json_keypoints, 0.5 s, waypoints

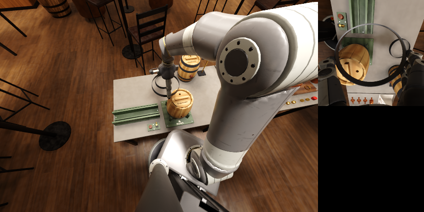R 409 355 320, 1 1 -100, 78 62 1, 152, tips 0 -106 167, 30 100 172, 0 104 169, -30 100 172. Base. Camera -7 185 917, 37 20 -91, 47 -88 0
{"arm": {"points": [407.9, 353.5, 439.6, 341.5, 301.0, 318.6, 476.0, 408.7, 320.7], "thumb": [0.0, -106.2, 167.0], "index": [30.3, 100.5, 172.1], "middle": [0.0, 104.4, 169.3], "ring": [-30.3, 100.3, 171.9]}, "base": [0.0, 0.0, 0.000]}

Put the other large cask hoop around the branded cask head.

{"arm": {"points": [392.2, 230.0, 423.1, 326.4, 177.9, 301.5, 461.6, 284.6, 304.8], "thumb": [0.0, -86.0, 176.1], "index": [30.3, 91.1, 176.0], "middle": [0.0, 92.3, 175.3], "ring": [-30.3, 89.1, 176.8]}, "base": [-0.2, 0.0, 0.000]}
